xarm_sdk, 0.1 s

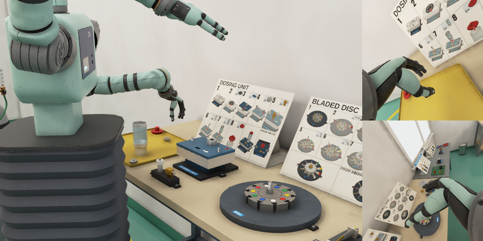R 404 -145 546, 61 66 -43, 58 -75 -33, 81, tips 13 -10 103, 18 89 104, 3 90 105. L 313 505 136, -1 -2 -100, -60 -80 2, 41, tips 13 -12 105, 20 -66 106, 5 -66 105. Base. Camera 325 -1212 610, 0 96 -27, 100 -1 -2
right.set_servo_cartesian([404.4, -145.0, 546.1, -142.7, -57.1, 4.9])
right.set_gripper_position(850)
right.move_thumb(12.6, -10.3, 103.3)
right.move_index(17.8, 89.0, 104.3)
right.move_middle(3.4, 89.6, 105.3)
left.set_servo_cartesian([312.8, 505.4, 136.0, 178.6, -0.2, -36.7])
left.set_gripper_position(436)
left.move_thumb(13.0, -12.3, 104.7)
left.move_index(20.2, -66.2, 105.6)
left.move_middle(5.5, -66.3, 105.4)
base.move(0.0, 0.0, 0.0)

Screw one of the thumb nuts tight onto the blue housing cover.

right.set_servo_cartesian([404.3, -144.9, 546.2, -142.8, -57.1, 4.9])
left.set_servo_cartesian([286.3, 548.5, 112.4, 179.0, 0.0, -32.7])
left.set_gripper_position(432)
left.move_thumb(12.9, -12.5, 104.7)
left.move_index(20.3, -66.8, 105.5)
left.move_middle(5.5, -66.2, 105.4)
